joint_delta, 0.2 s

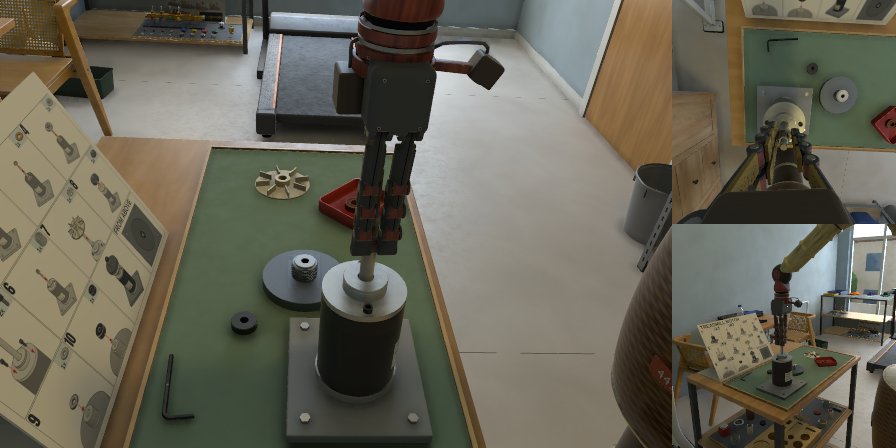R joints 10 13 27 90 0 50 -1, 597 -96 235, 1 0 -100, -16 -99 0, 22. Torso joints 248. Base. Camera 790 340 568, -27 -77 -57, -95 29 6

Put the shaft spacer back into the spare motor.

R499514514502500469501497 B500500500
